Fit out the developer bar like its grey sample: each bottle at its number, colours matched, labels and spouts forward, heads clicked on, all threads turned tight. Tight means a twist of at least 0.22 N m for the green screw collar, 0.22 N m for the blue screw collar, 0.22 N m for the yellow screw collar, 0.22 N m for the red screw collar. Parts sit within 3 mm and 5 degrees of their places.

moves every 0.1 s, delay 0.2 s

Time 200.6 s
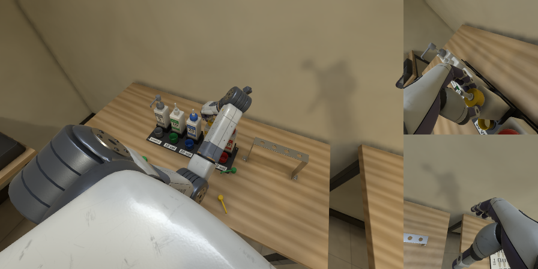C552 R605548334500600500569500572096t515488623i521606624m504606625r487607622l472604602e615528242 L512644386498600501574503432030t515477624i523432625m506432625r490457556l478458551e490626302 E544552

L500501501500556500500e415508515
L499502500499560500500
L500502499499560499500e430492512
L501502499500559499500
L502502499500560499500
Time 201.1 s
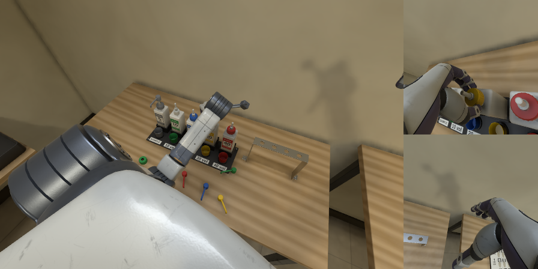C552 R605548334500600500569500572096t515488623i521606624m504606625r487607622l472604602e615528242 L512645386498600502505503400030t516476624i524431625m506432625r490457556l478458551e461630305 E544552

L501501499500559499500
L500502500500559499500e465469534
L500502500499559499500
L500501500499559499500e500473537
L500501500500559499500
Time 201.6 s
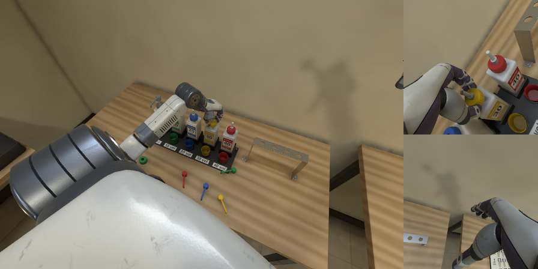C552 R605548334500600500569500572096t515488623i521606624m504606625r487607622l472604602e615528242 L513645386501600502414502450030t516476624i524431625m506432625r490457556l478458551e434617319 E544552

L501501499500559499500
L500501500499559499500
L500501500499559499500t500473492m500514495
L500501499499556499500
L500500499499536500500
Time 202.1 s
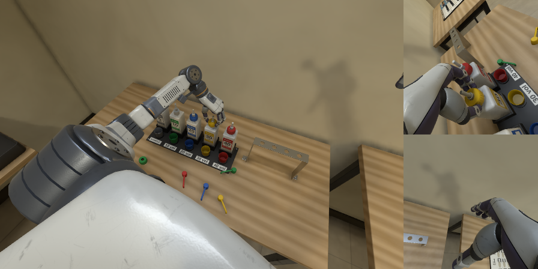C552 R605548334500600500569500572096t515488623i521606624m504606625r487607622l472604602e615528242 L512645385503600500415502552030t516476624i524431625m506432625r490457556l478458551e442604339 E544552

L500500500500513500500
L499500499500503500500
hold
hold
hold
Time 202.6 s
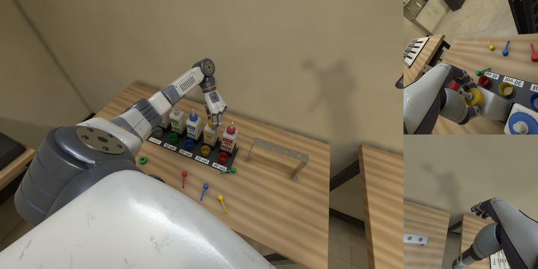C552 R605548334500600500569500572096t515488623i521606624m504606625r487607622l472604602e615528242 L512645385503600498454503589030t515476624i524432625m507431625r490457556l478458551e454598347 E544552

Lt501479494i498509498m500511496
L501500501500499500500t500493499i499503500m500504499
Lt500501500i500499500m500499500e498497502
L500501500500495500500t500503500i500497500m500497500
L500501500500475500500t500504500i500495500m500495500
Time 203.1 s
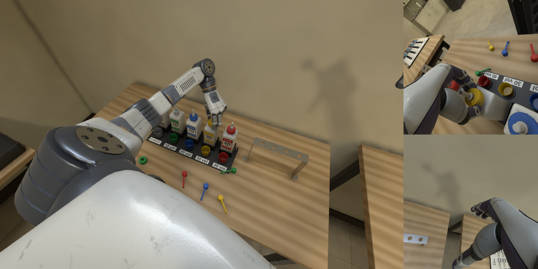C552 R605548334500600500569500572096t515488623i521606624m504606625r487607622l472604602e615528242 L512645385502600498453503588031t515477624i524431625m507431625r490457556l478458551e454598347 E544552

L500501500500454500500t500505500i500494500m500494500r500502503l501502502e458513481
L498500501499443500500t500503500i500496500m500496500l500501503
L498499500499441500500t500501500r500502507l501502505e456518467
L499498500500442500500r500500504l500501503
L500499500500443500500r500500503e471517466
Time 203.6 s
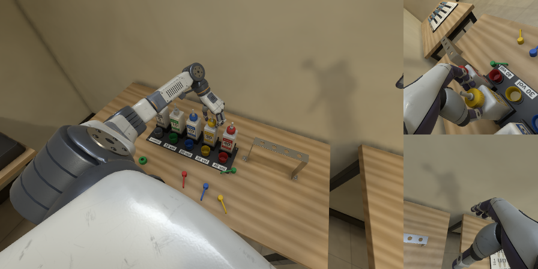C552 R605548334500600500569500572096t515488623i521606624m504606625r487607622l472604602e615528242 L512645385502600499413502549043t515483624i524424625m507424625r490459558l478459553e439602340 E544552

L501499500500445500500r500500502l500500502
L501500499501446500500r500500502e498524468
L501500499501445500500r500500502
L500500500501442500500r500500502l500500502
L501500501501441501500
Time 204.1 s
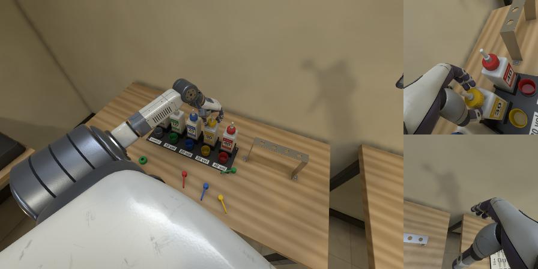C552 R605548334500600500569500572096t515488623i521606624m504606625r487607622l472604602e615528242 L512645385502600501414502449044t515483624i524424625m507424625r490459564l478460557e428612323 E544552

L501500501500441501500r500501501
L502500500500441501500l501500501
L502500500500440501500t500498500i500502500m500502500
L501499500500441502500t500495500i500505500m500505500
L501499499500442502500t500495500
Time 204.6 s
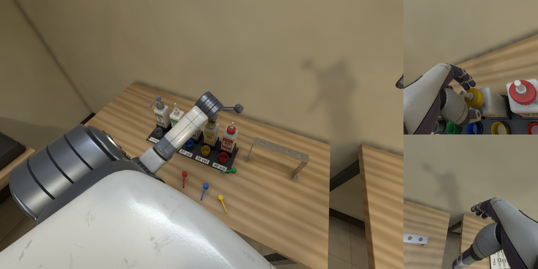C552 R605548334500600500569500572096t515488623i521606624m504606625r487607622l472604602e615528242 L512645385501600502506502400044t515483624i524424625m507424625r490460566l478461559e453627310 E544552

L502499499500458502500t500495500i500505500m500505500
L502500499t500496500i500505500m500505500
L499500500499514501500t500498500i500501500m500501500
L499501500499540500500t502490498i499503499m499504498r500499498l500500498e456508496
L498501499500554500500t502481495i499507498m499507497r500500497
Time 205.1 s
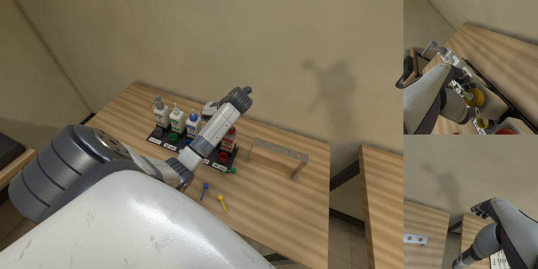C552 R604548334500600500569500572096t515488623i521606624m504606625r487607622l472604602e614528242 L512645385498600502576503435033t514478625i524430625m507429626r490460566l479461560e479626310 E544552

L499501499500559500500t501479494i499509497m500509496r500500497l501500497
L500500500500559499500t500479494i499511497m500511496r500500497e433491506
L501500500500559499500m500511497r500500497l501500498
L500500500500559499500r500500497l500500498
L499500500500559499500r500500497l500500498
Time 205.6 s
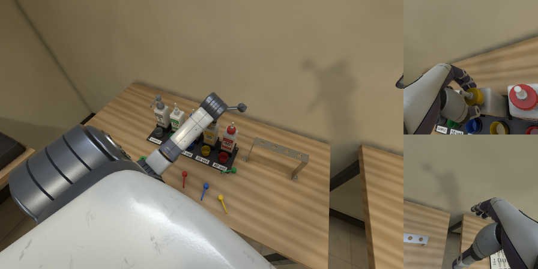C552 R605548334500600500569500572096t515488623i521606624m504606625r487607622l472604602e615528242 L512645385499600502494502400030t516476624i524430625m506430625r490460563l479460557e450627311 E544552

L499500501500557499500
L500500501499554499500r500499497l500499498e479467531
L500500501499555499500
L500500502499555499500e513480531
L500501502499555499500t500480494i499510498r499499499l500499498
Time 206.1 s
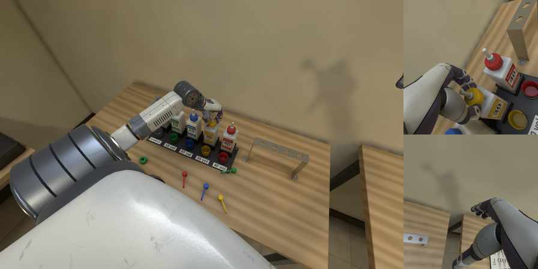C552 R605548334500600500569500572096t515488623i521606624m504606625r487607622l472604602e615528242 L512645385501600501410501457030t516476624i524431625m506430625r491460559l479460554e427610325 E544552

L501500501499557499500
L501500501500559499500
L501501501500558499500r500499499
L501500501499547500500
L501500500499525501500
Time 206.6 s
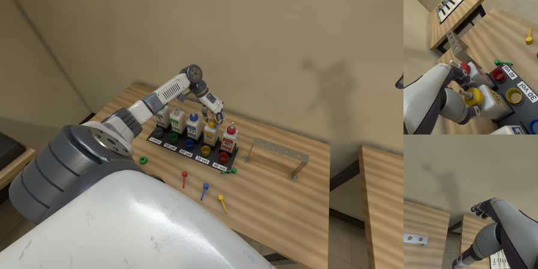C552 R605548334500600500569500572096t515488623i521606624m504606625r487607622l472604602e615528242 L512645386502600499418502557030t516476624i524431625m506430625r490459557l478459551e442601342 E544552

L500500500
hold
hold
hold
hold
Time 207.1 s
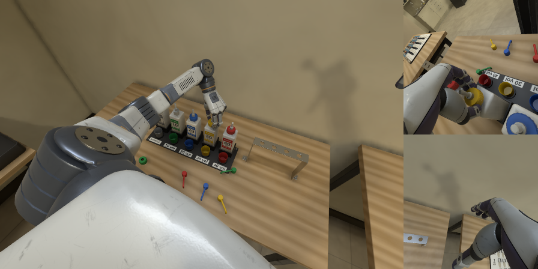C552 R605548334500600500569500572096t515488623i521606624m504606625r487607622l472604602e615528242 L512645386502600497449503586030t515476624i524431625m506430625r490458556l478459551e453596347 E544552

Lt499484496i499508498m500509497r500499500
Lt500494499i499503499m500503499
L500500500500499500500t500501500i500499500m500499500r500501500
L500500500500495500500t500503500i500497500m500497500r500501500
L500501500500476500500t500504500i500495500m500495500
